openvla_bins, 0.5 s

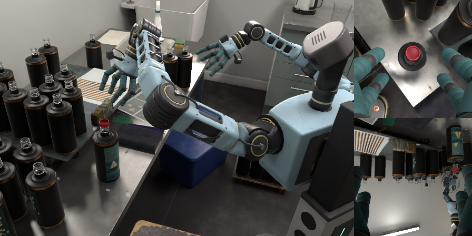R 112 -219 1317, -84 53 15, 22 56 -80, 112, tips 19 -66 131, 19 66 131, -19 66 131, -19 -66 131. L -205 -76 1063, -51 84 19, -57 -49 66, 66, tips 19 41 131, 19 -41 131, -19 -41 131, -19 41 131. Camera 885, 5 -82 -57

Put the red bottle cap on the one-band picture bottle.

done
